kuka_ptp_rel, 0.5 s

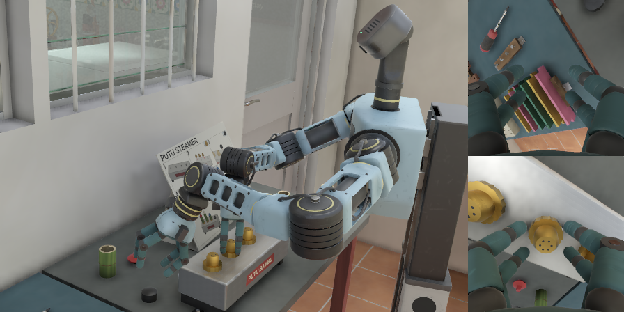R joints 59 -9 -73 79 -125 103 158, 383 127 131, 0 0 -100, -21 98 0, 42, tips 19 -30 130, 19 29 131, -19 31 131, -19 -30 131. L joints 66 76 -73 117 -123 74 -103, 505 359 178, 44 16 -89, -74 -50 -45, 51, tips 19 34 131, 19 -33 131, -19 -34 131, -19 34 131. Torso joints 738. Base. Camera 119 1395 826, 20 -92 -33, -97 -23 7

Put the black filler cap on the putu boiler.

R: PTP_REL {A1 14.95, A2 7.43, A3 -4.59, A4 9.49, A5 12.59, A6 -3.14, A7 -26.33}
R: GRIP(46.6)
R: SET_thumb({thumb_x 0.1, thumb_y -0.4, thumb_z 1.0})
R: SET_index({index_x 0.0, index_y -3.2, index_z 0.2})
R: SET_middle({middle_x 0.0, middle_y -1.3, middle_z 0.0})
R: SET_ring({ring_x 0.0, ring_y 3.3, ring_z 0.0})
L: PTP_REL {A1 1.07, A2 -12.05, A3 -1.49, A4 -12.03, A5 5.84, A6 4.67, A7 31.27}
L: GRIP(51.8)
